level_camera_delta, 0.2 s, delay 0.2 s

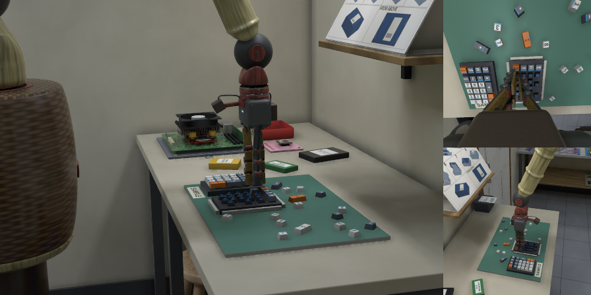R 63 420 1516, 0 100 0, 21 0 -98, 3. Base. Camera 483, -1 23 97, 100 3 0

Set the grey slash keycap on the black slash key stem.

R558495444500479498521 B500500500
